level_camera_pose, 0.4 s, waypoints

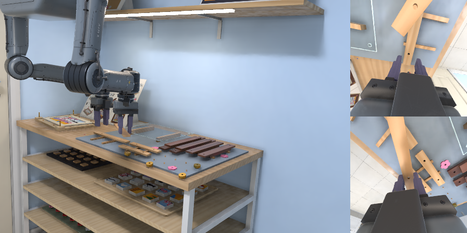R -188 313 1297, 0 100 0, 94 0 35, 27. L -327 329 1486, 0 100 1, -64 0 -77, 38. Base. Camera 402, 1 18 98, 100 -6 0
R453578574500600500594500535027 L418582622500600501436500423038 B500500500

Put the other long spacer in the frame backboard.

R453578574500600500594500535000 L419592622499600499437499423038
